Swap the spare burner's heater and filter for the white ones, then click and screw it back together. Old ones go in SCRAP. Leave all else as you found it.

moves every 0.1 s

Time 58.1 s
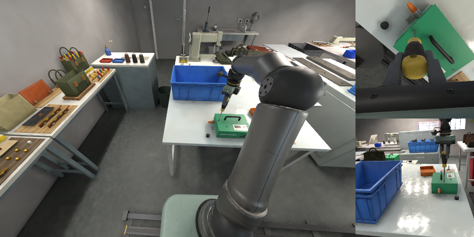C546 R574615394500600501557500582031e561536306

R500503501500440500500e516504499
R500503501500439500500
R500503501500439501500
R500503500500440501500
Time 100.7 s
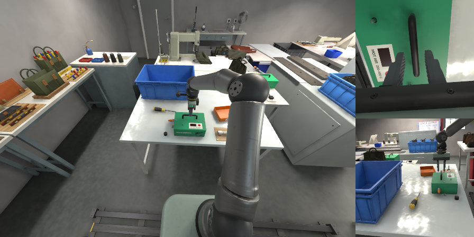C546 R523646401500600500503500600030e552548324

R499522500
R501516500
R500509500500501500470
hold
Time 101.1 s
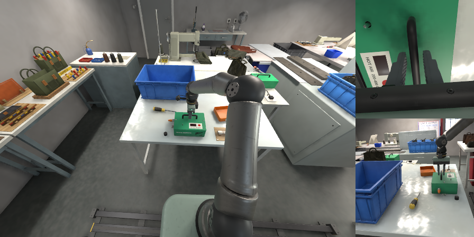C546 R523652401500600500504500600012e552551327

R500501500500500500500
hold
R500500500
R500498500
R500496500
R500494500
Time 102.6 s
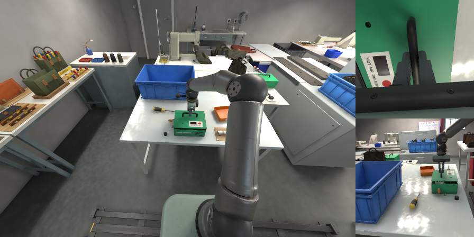C546 R523647401500600500504500600011e551549325

R495481500
R484483500
R471489501
R459495501
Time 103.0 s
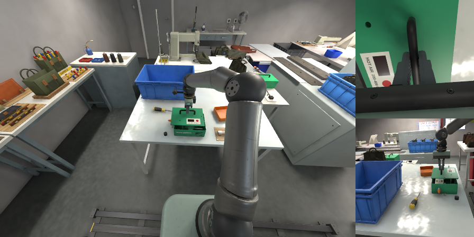C546 R516640401500600500504500600011e548548324

R451499500
R448501501
R448501501
R449501501
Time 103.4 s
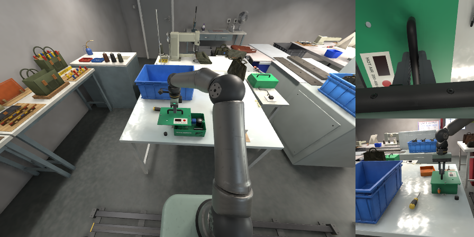C546 R494641401500600500504500600011e537551328

R449502501
R450506501
R451510501
R451515501
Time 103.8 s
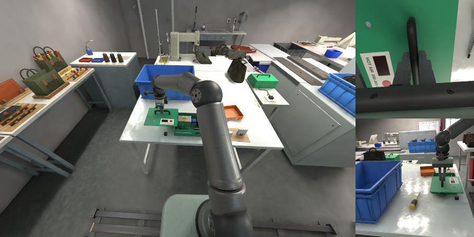C546 R471643401500600500504500600011e523559332

R453520500
R455524500
R458527501
R461531501
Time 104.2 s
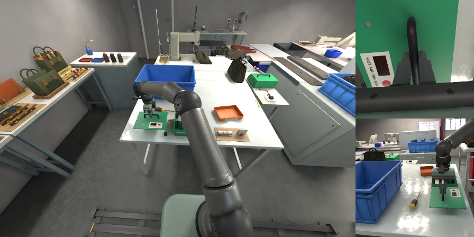C546 R451654401500600500504500600011e509572336

R465533500
R474530500
R484525501
R493517501
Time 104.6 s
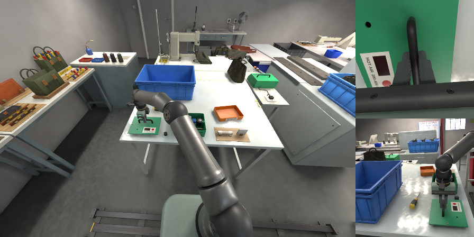C546 R440667401500600500504500600011e499585338

R498509500
R500502500
hold
hold
R500501500500500500519
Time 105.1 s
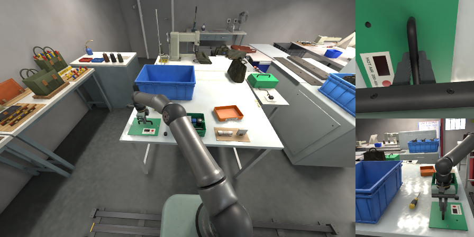C546 R439669402500600500503500600011e499587338

hold
hold
hold
R500496500
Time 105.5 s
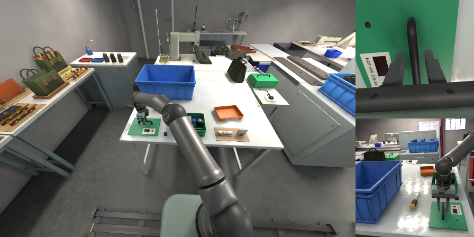C546 R439670402500600500503500600030e499587338

R500489500
R506481500
R515475500
R528477500
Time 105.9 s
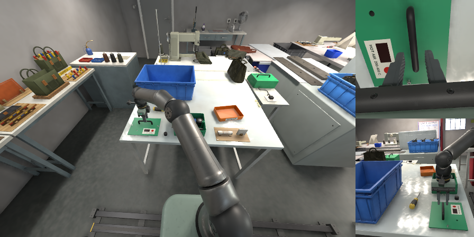C546 R443661402500600500503500600030e502581337

R539484501e533472501
R548490502500500500495
R551492502
R551492501
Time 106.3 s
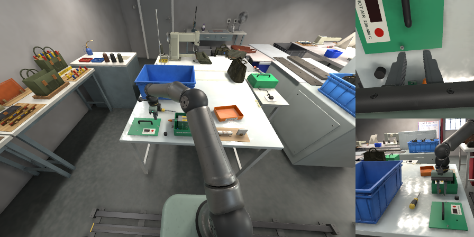C546 R464656403500600501504499600025e517569337

R551492501
R550492501
R551492501
R551493502
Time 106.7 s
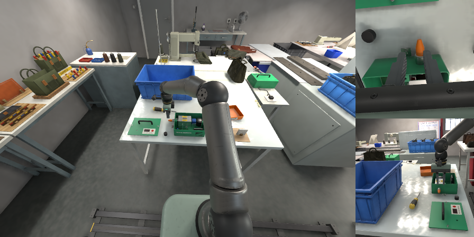C546 R487653403500600501504499600025e531560334

R551494502
R550495501
R548496501
R540497501
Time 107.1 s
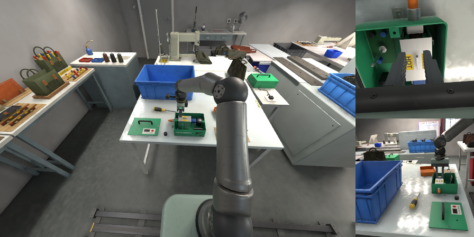C546 R508651404500600500504500600025e543554330

R528498501
R515498501
hold
hold
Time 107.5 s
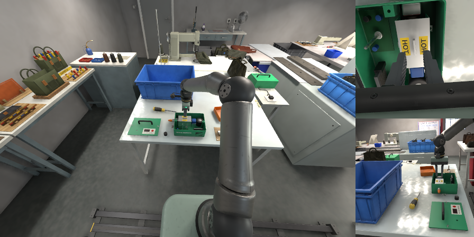C546 R514650405500600500503500600025e547553329

hold
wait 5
R499504500
R499508500
R500514500
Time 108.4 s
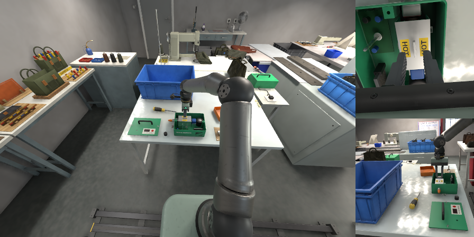C546 R514652405500600500504500600025e547554330

R500517500
R500517500
R500514500
R501509500
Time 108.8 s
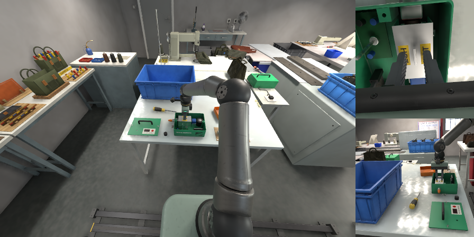C546 R514658405500600500504500600025e547557332

R500505500500500500475
R500502500
hold
hold
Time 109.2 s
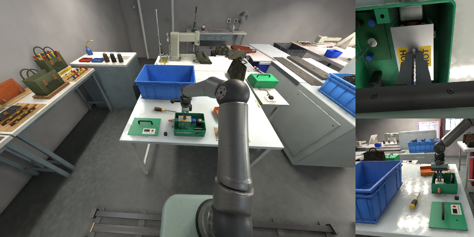C546 R514660405500600500503500600003e546557333

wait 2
R500497500
R500492500
R500483500
R500475500
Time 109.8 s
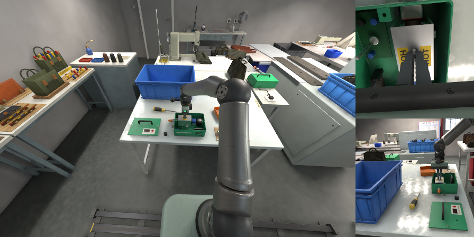C546 R514657404500600500504500600003e547556331

R500464500
R500457501
R501457504
R503463510
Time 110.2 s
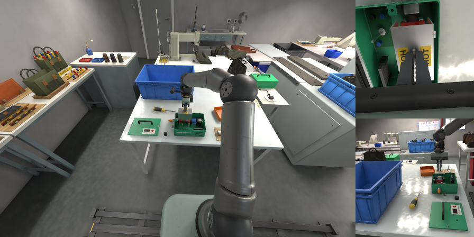C546 R514640405500600500503500600003e547550327

R506478522
R508494534
R510506543
R511511544
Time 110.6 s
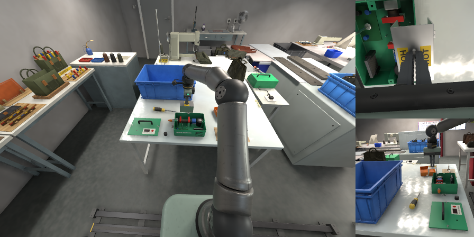C546 R517635419500600500503500600003e545560334

R510520539
R508529532
R505538524
R504543516
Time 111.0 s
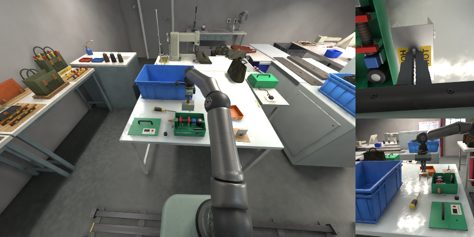C546 R520644432500600500504500600003e541579346

R502539510
R501531506
R501519503
R501509501
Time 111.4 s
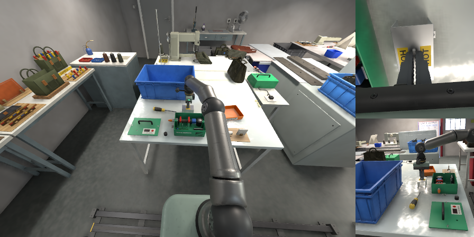C546 R521661436500600500503500600003e540588349

hold
hold
hold
R500500499500500500522
hold
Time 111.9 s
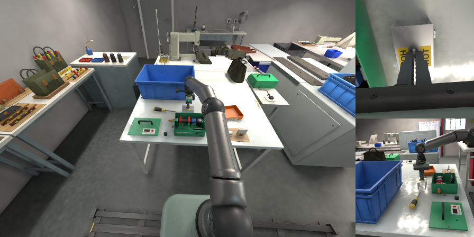C546 R521661436500600500503500600012e541588349

R500500500
hold
R499497500
R499490500
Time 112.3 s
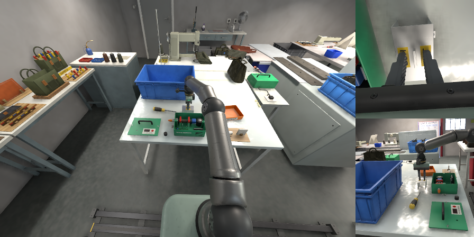C546 R521661436500600500503500600025e540588349

R498483496
R495478488
R489479478500500500535e509465486
R483487467
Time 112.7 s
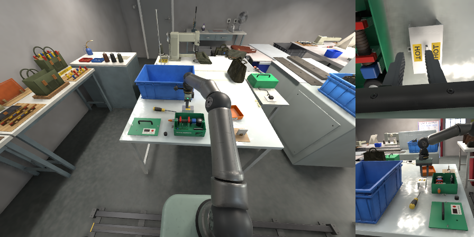C546 R518652429500600500503500600046e542577345

R480494460
R478496457
R479500459
R482504464
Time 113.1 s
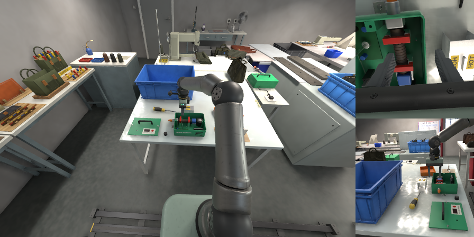C546 R509651411500600501504499600060e544560335

R487512473
R492521485
R497526494
R499526498
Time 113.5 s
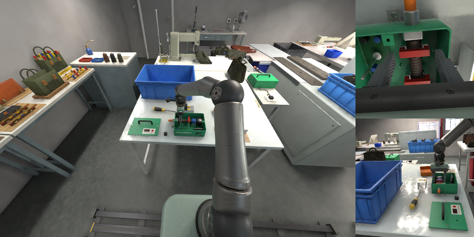C546 R506660405500600500504500600060e543558334

R500520499
R500512501
R500505501
hold
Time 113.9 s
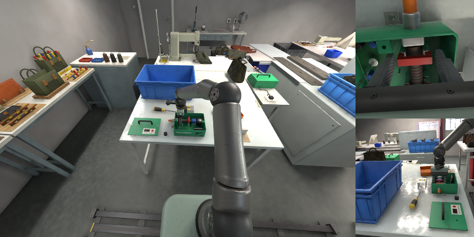C546 R506665405500600500503500600060e542561336

R500500500500500500460
R500500500500500500460
R500500500500500500460
R500500500500500500490
R500500500500500500490
R500500500500500500490
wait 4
R500498500
R500495500
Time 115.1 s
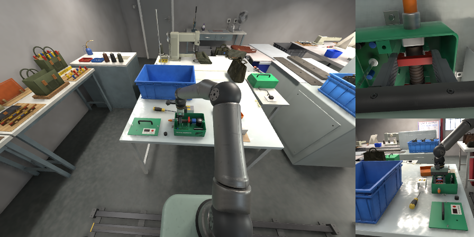C546 R506665405500600500503500600049e542561335

R500487500
R501478500
R505474504
R511472509
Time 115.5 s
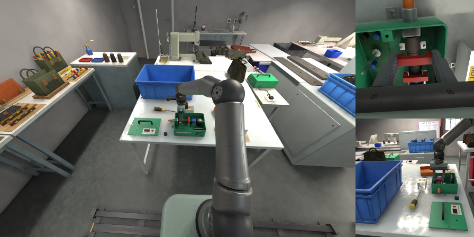C546 R507655406500600500503500600049e543558333

R522480516
R533490523
R539497528
R541500530
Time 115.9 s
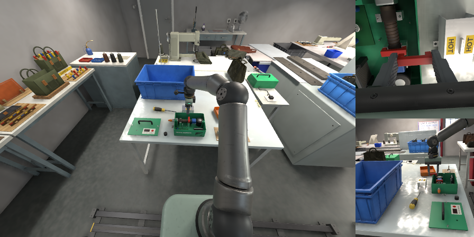C546 R522651417500600500503500600049e548561335

R541502530
R541504529
R536513526
R530524523
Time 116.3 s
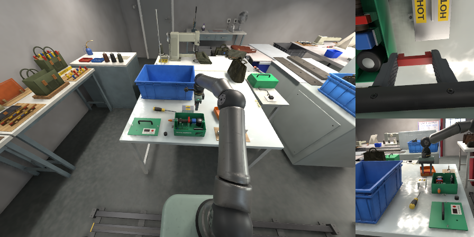C546 R537654428500600500503500600049e553573342

R524534518
R518540514
R513538510
R508532507
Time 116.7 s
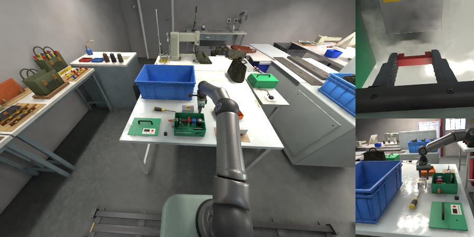C546 R546671435500600500504500600049e555588348

R504519503
R501510501
hold
hold
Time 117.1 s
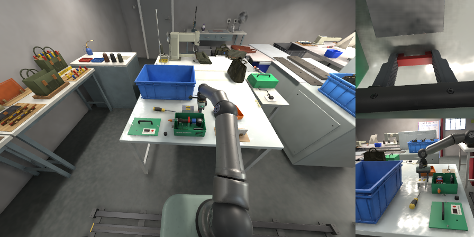C546 R546675435500600500503500600049e555591349

R500501500500500500511
hold
R500499500
R500492500
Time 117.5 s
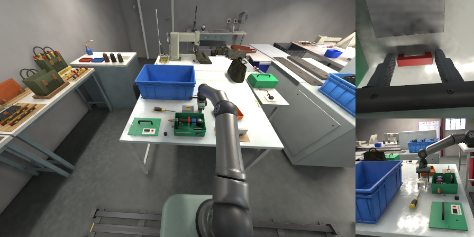C546 R546675435500600500503500600060e555591349

R499484499
R497471497
R495461494
R490458487
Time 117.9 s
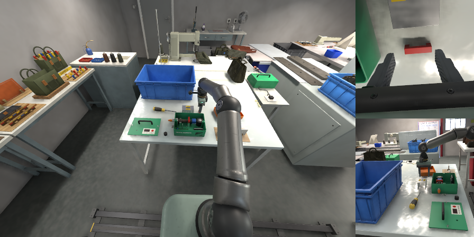C546 R545661433500600500504500600060e555584346

R485464481e503463484
R478475473
R473486467
R470493463
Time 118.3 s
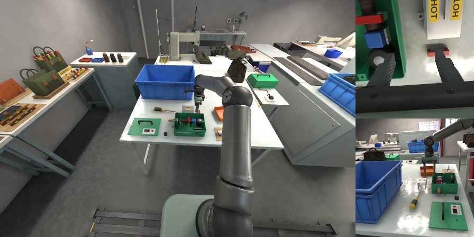C546 R535652420500600501504499600060e555567338

R469496462
R471500465
R475505470
R484516480
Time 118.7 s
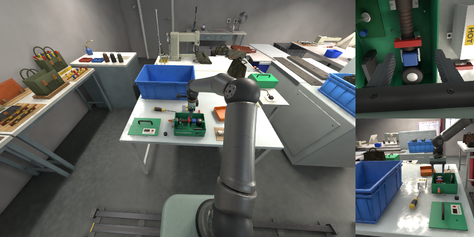C546 R523653406500600501504499600060e552555330

R492525489
R497527496
R499523499
R500516501
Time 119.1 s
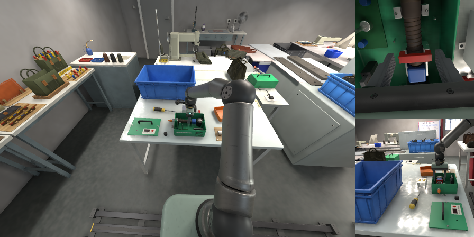C546 R522664404500600500503500600060e551558332

R501509501
R501504500
R500501500500500500460
R500500500500500500460
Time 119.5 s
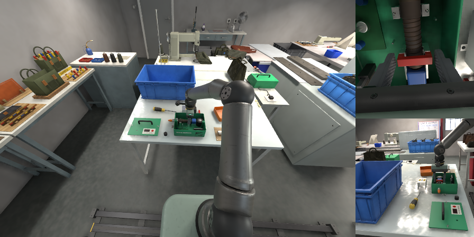C546 R522665404500600500504500600049e551559333

R500500500500500500460
R500500500500500500490
R500500500500500500490
R500500500500500500490
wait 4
R500498500
R500495500
R500488500
R501479500
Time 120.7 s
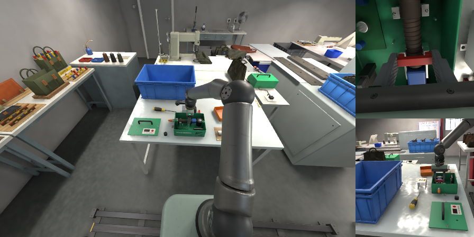C546 R522663404500600500503500600049e551558332

R505474501
R510473503
R521478506
R533488510
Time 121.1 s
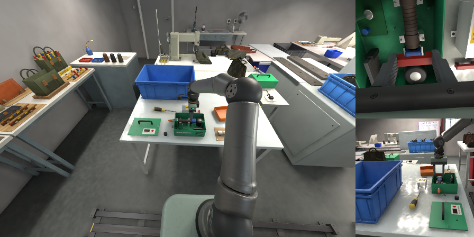C546 R527652406500600500503500600049e553554329

R542496513
R545499513
R545501513
R544505513
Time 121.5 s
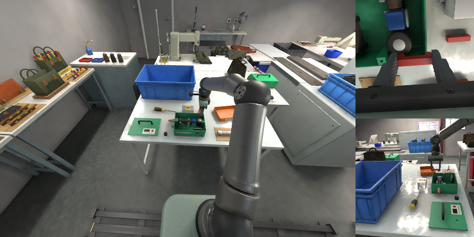C546 R546651412500600500503500600049e561557330

R537515511
R530526509
R523535507
R517540505
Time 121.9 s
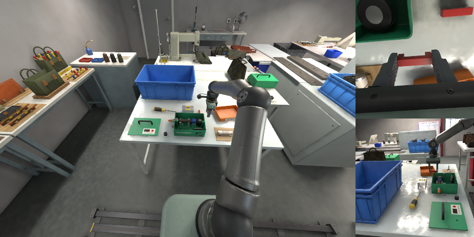C546 R560662416500600500503500600049e568566334

R511537503
R507529502e507518508
R503518501
R500509500
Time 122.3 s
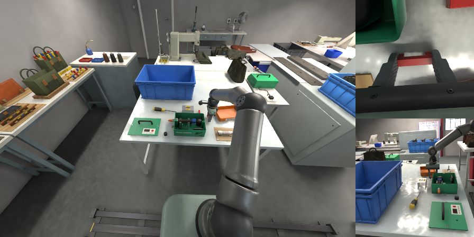C546 R563675417500600500503500600049e570573338

R500503500
R500501500
hold
hold
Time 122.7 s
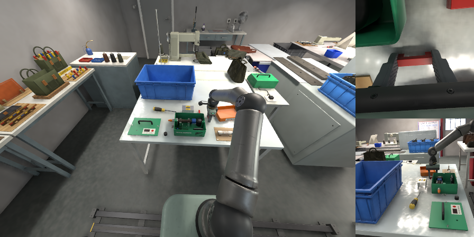C546 R563675417500600500504500600049e570573338

R500500500500500500511
hold
hold
hold
R500496500
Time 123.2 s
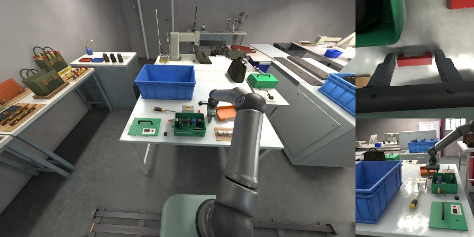C546 R563675417500600500503500600060e570573338

R500489500
R497477499
R492464498
R484458496
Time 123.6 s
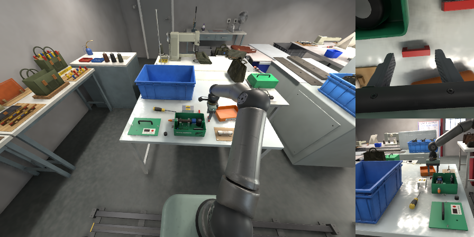C546 R561663417500600500504500600060e569568335

R475461494
R465470492500500500480
R457482490
R452492489
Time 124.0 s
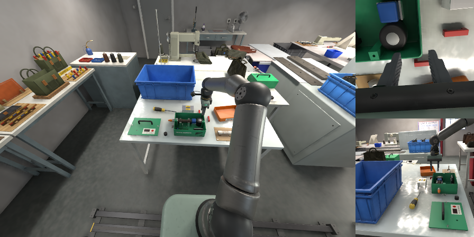C546 R547652413500600501504499600040e562558331

R449496488
R448497487
R449498488
R454503489
